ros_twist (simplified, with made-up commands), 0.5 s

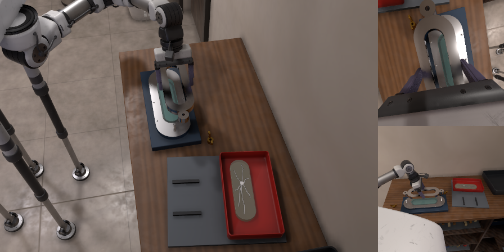R 690 15 113, 11 -32 -94, -95 -30 -1, 90. Camera 813 -803 990, -6 60 -80, 99 10 1

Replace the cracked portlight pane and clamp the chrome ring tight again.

twist: {linear: {x: -0.036, y: -0.010, z: -0.027}, angular: {x: 0.00, y: 0.00, z: 0.00}}
gripper: {position: 0.080}
